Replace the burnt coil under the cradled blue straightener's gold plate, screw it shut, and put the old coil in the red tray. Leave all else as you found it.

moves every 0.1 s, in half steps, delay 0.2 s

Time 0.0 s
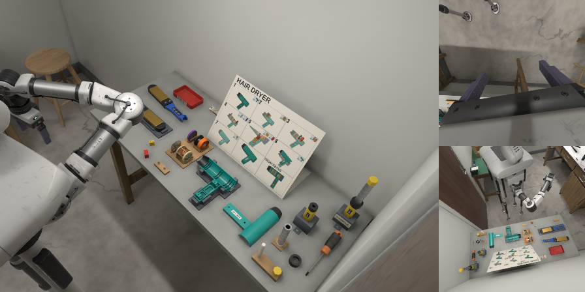C549 R351719445499600500412499548110e441678441

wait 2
R497498499499502503500
R495494498498506505500
R493488499495510509500
R488482499495514513500
R484476498492518517500
R482470495489522520500
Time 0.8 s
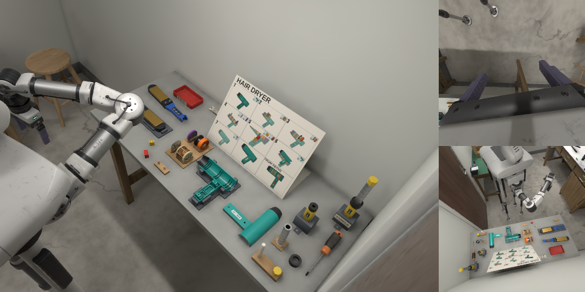C549 R351718445496600499414497551110e441678441

R480462496486526524500
R479454496484530529500
R477444497480534533500
R479432498476536535500e524528489
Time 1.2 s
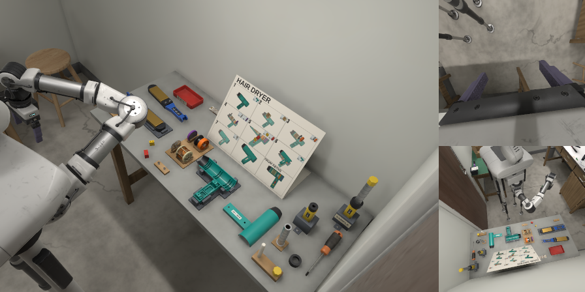C549 R347712444483598493423491563110e444680439

R482420499473540538500e525530487
R485408500468542541500e528534485
R492394501463544545500e529530481
R502378504458544549500e530532478
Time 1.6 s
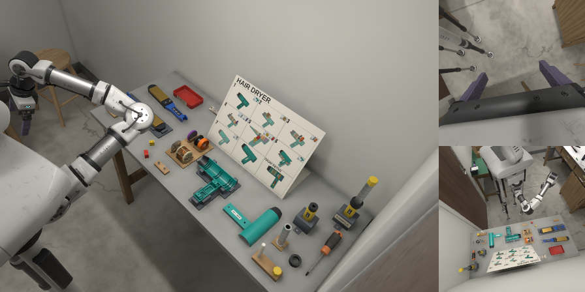C549 R343699444458590486444487582110e449685437

R515364504453542552500e534536474
R530350504448540556500e533540472
R550336504443538558500e535538467
R575324502438534563500e535544465
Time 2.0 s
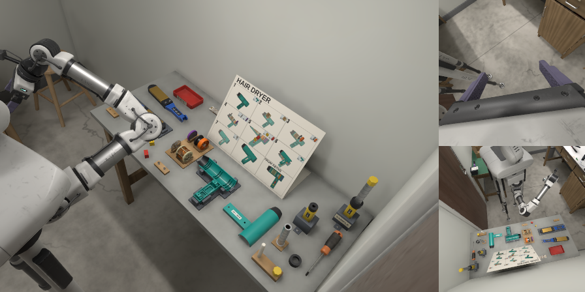C549 R343676444427566481474499597110e455691432

R602314498433528565500e534546463
R633310493431522570500
R665310483428512574500e535548451
R701314469428502578500e530556454
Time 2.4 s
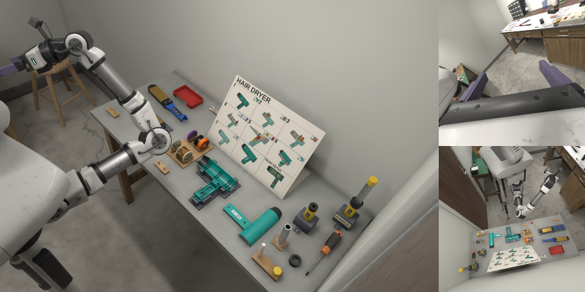C549 R357641445404522482491534594110e462699426

R733324448429488582500e524560456
R750336413435466586500e517558464
R721358373450436579500e496548500
R640396361473416558500e465528553
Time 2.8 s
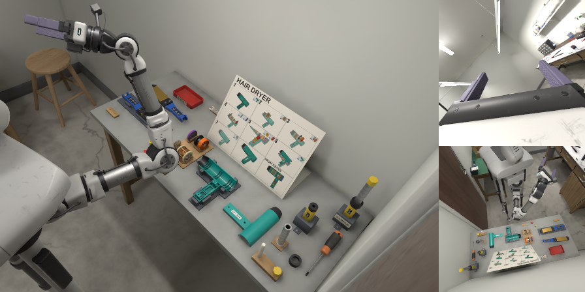C549 R395605440407465488467566567110e469709416

R558436375494410536500
R522462392504414524500
R525478404506416517500
R538488413504416514500
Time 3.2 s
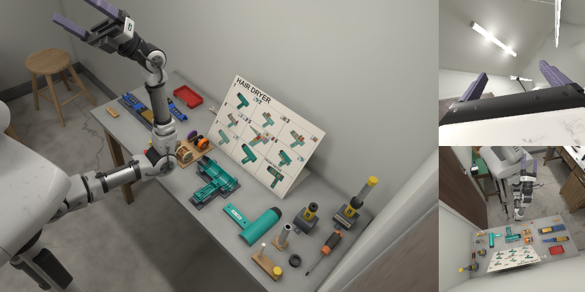C549 R427583415441428464419555522110e465715422

R549498428505414511500
R557508442505414506500
R563518459506414504500
R567526472506414499500
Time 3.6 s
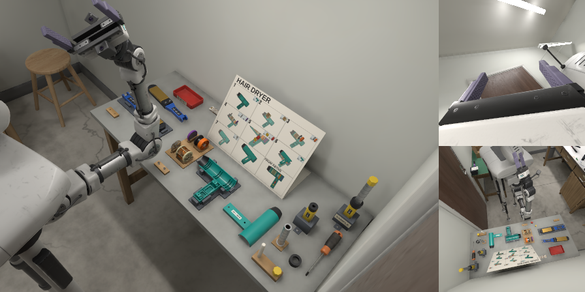C549 R435580398478424438415546474110e448714439

R567532492507412497500
R569530513504408489500
R564518540498402475500
R545502557489402457500
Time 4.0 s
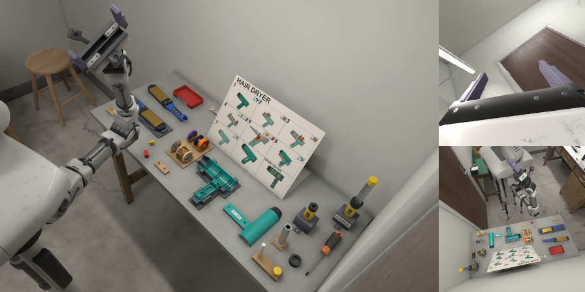C549 R448584393516426434444548432110e427715452

R517490563486408445500
R488488556488418438500
R465494544489424437500e453494508
R449506534490428434500e457496506
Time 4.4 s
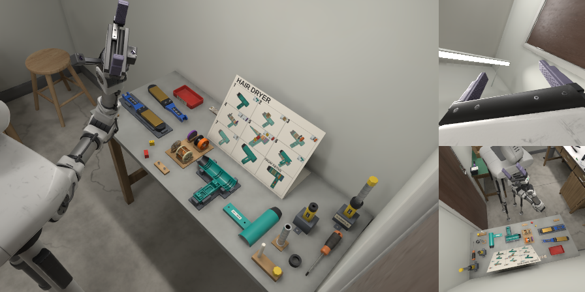C549 R458586403533416457510549413110e407714458

R435520520494430433500e459498505
R423534508498436431500e464502503
R417548495498442431500e466502502
R412560484499446430500e465496500
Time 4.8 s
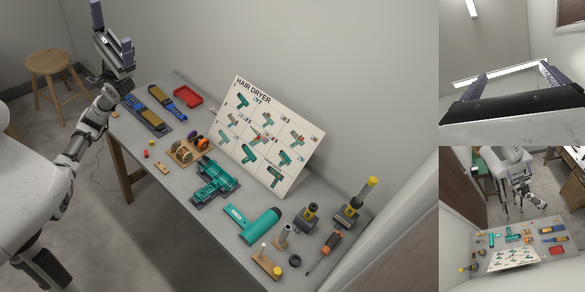C549 R448587410509404473569526433110e398713460

R411576476499452430500e465500500
R413590471501460429500e463496501
R416602469501466429500e470498500
R418612469504472430500e467496499
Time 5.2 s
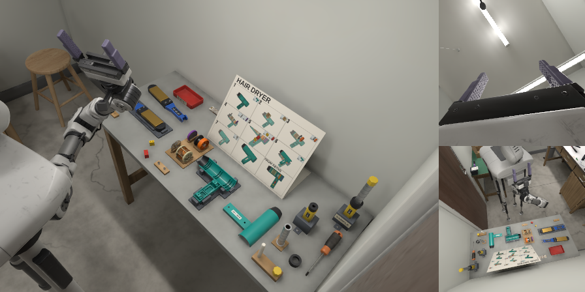C549 R431598407475408470593486465110e391714460

R422622473503478433500e471502498
R429626479505486437500e466496498
R435632487504492439500e468498497
R440632494504496441500e470494496
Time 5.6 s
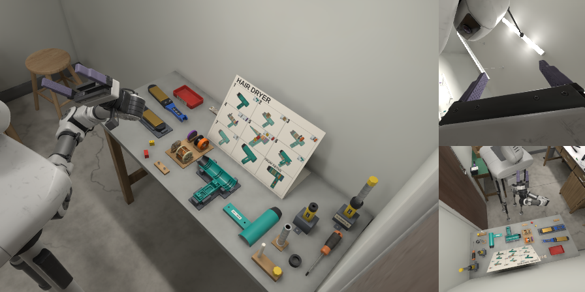C549 R415620401443429459582445483110e384714460

R447632504504500441500e479498496
R463622514504498439500e484490498
R493592523500486436500e496474502
R526542524495474441500e513458505
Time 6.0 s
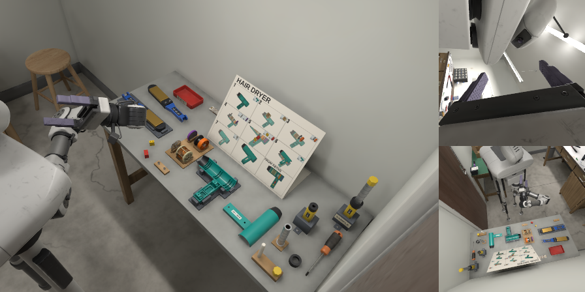C549 R403647399422457455554417484110e377714459

R546494519491468449500e527446506
R549468516489470457500e531450506
R546460515488472459500
R541458514487474462500e529464502
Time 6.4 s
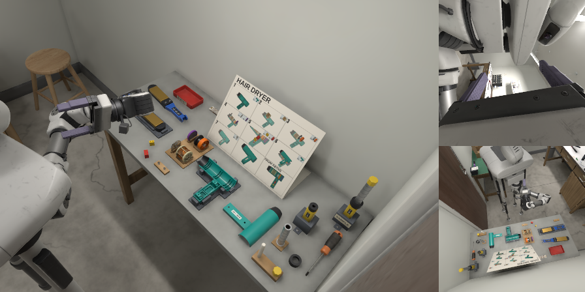C549 R406657404419488443520402491110e378707459

R539456513486476464500e524460500
R534456511487478466500e517460499
R531458510487482466500e522468499
R527462512491484469500e519470498
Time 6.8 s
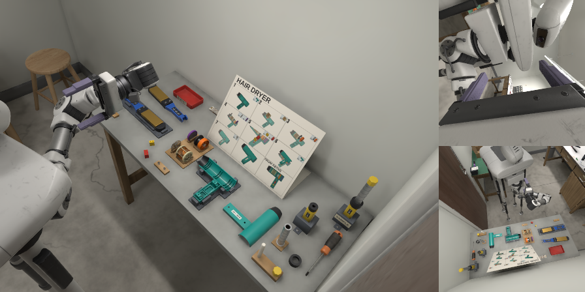C549 R415649407430505429493400500110e384699460

R523464512491486471500e519476498
R520466511490488474500e516476497
R517468510492490477500e512478497
R515472509493490479500e512480497
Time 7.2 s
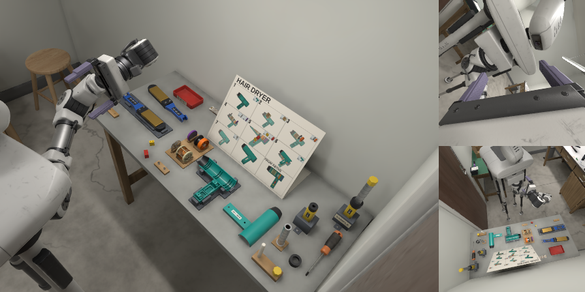C549 R420641409441514421471404505110e388693460

R512474508494492483500e510484498
R510478507493494485500e510486498
R507482506495496489500
R506488504496496491500
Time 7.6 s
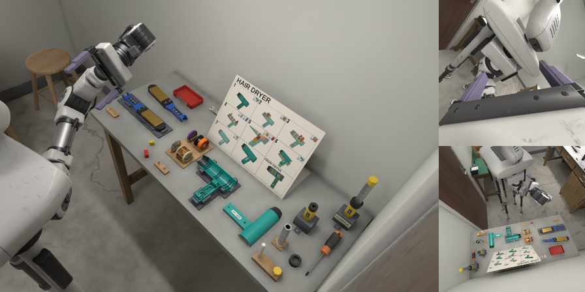C549 R423636411449519416456410507110e391689459

R503492501
R502496499498498496500
R500498500
hold
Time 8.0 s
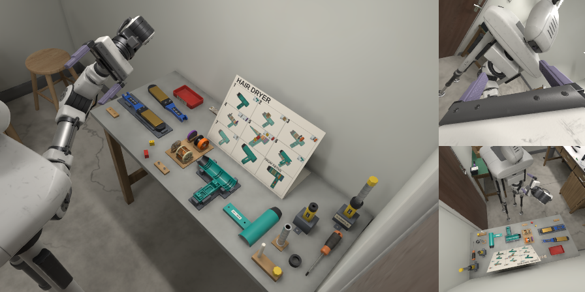C549 R424633412452520414450414508110e392688459

hold
R515482485494496505460e522508501
R534458467485490511460e533510501
R560432447475482522460e530496498
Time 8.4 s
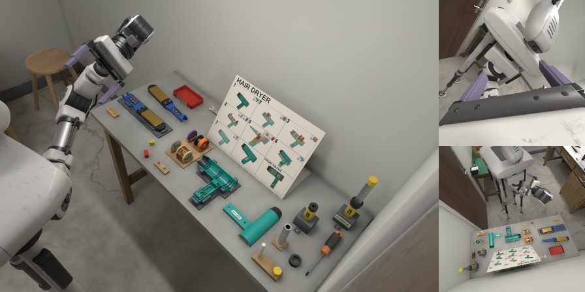C549 R425632412453520414450414508110e392688459

R576416435469476529460e513474494
R593410432465472535460e499460492
R603410436467472539470e500460491
R611418444467472543500e507466490
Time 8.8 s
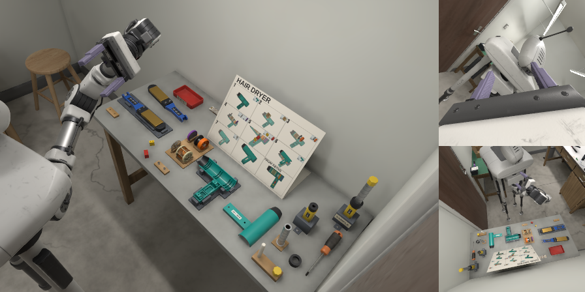C549 R437619401463498407461409518071e397687458

R615424449468472547500
R621434457470472551500
R625440462471474552500
R630454468472476554500
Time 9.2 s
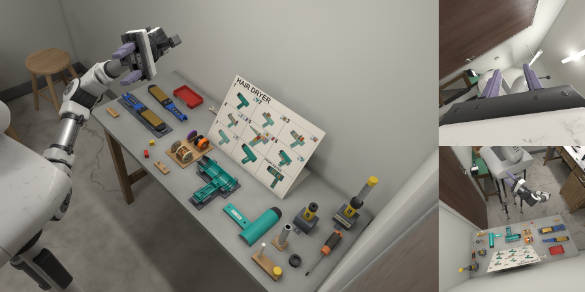C549 R459603391486469406484407533047e399679456

R635466473471476557500
R634478477470476560500
R636490481470478561500
R636504485469478564500
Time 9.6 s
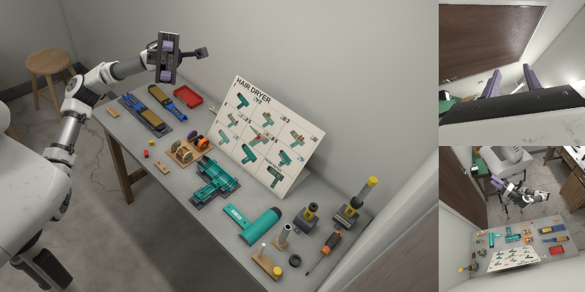C549 R485594385515451414511414550047e403673454

R636516490469480564500
R630532492468480565500
R628544498467478567500
R622560498467478567500
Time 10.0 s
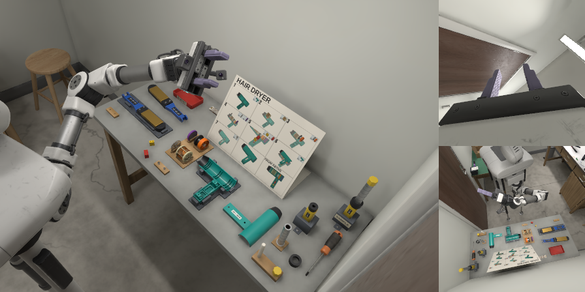C549 R511595383547448429535437569047e408668451

R615570501466478566500
R606588503460476568500
R598602504454476573500
R587616503443476578500
